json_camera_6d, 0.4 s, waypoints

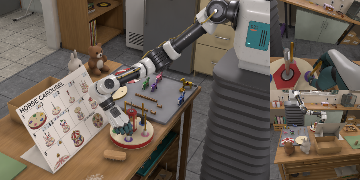R -32 178 1546, 26 72 64, 55 44 -71, 13, tips 15 27 124, 16 67 125, 6 42 73, -10 41 64, -22 40 58. Base. Camera 1860, 0 -84 -54
{"arm": {"position": [-0.032, 0.178, 1.546], "rotation": [0.793, -0.541, 0.280, 0.550, 0.438, -0.711], "gripper": 0.013, "thumb": [0.015, 0.027, 0.124], "index": [0.016, 0.067, 0.125], "middle": [0.006, 0.042, 0.073], "ring": [-0.010, 0.041, 0.064], "little": [-0.022, 0.040, 0.058]}, "base": [0.000, 0.000, 0.000]}

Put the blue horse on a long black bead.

{"arm": {"position": [-0.033, 0.036, 1.457], "rotation": [0.791, -0.544, 0.279, 0.551, 0.436, -0.712], "gripper": 0.013, "thumb": [0.015, 0.027, 0.124], "index": [0.015, 0.066, 0.125], "middle": [0.007, 0.044, 0.074], "ring": [-0.010, 0.040, 0.065], "little": [-0.021, 0.039, 0.059]}, "base": [0.000, 0.000, 0.000]}
